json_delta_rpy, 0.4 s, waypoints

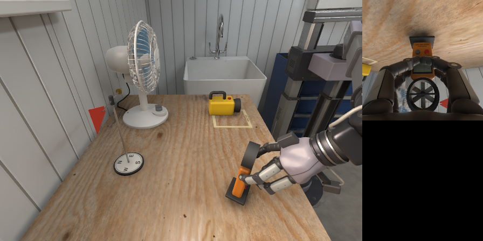R 755 -642 964, -30 -57 -76, 89 -46 0, 0, tips 18 -9 139, 18 2 136, -18 30 146, -18 -31 146. Camera 1059 -781 1314, -83 -7 -55, -6 100 -4

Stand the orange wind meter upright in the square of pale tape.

{"arm": {"position": {"x": 0.4, "y": 0.5, "z": 7.4}, "rotation": {"roll": -2.3, "pitch": 1.4, "yaw": -0.3}, "grip": 0.17, "thumb": {"thumb_x": 0.0, "thumb_y": -14.1, "thumb_z": 5.4}, "index": {"index_x": 0.0, "index_y": 18.3, "index_z": 8.2}, "middle": {"middle_x": 0.0, "middle_y": -12.9, "middle_z": -2.5}, "ring": {"ring_x": 0.0, "ring_y": 13.0, "ring_z": -2.5}}}
